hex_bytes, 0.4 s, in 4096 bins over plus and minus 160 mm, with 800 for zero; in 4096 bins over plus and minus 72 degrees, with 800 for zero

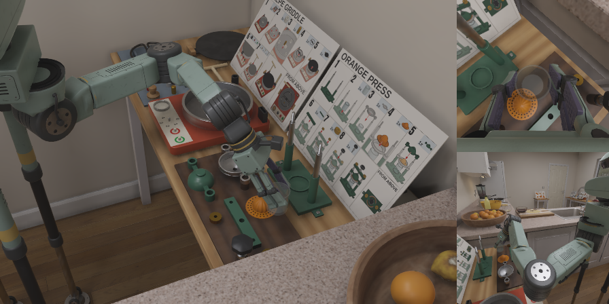R 130 838 830, 55 80 -21, -35 0 -94, 53. Base. Camera 947, 1 65 76, 100 -1 0

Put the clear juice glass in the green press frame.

78466778991F80368BA29800800800
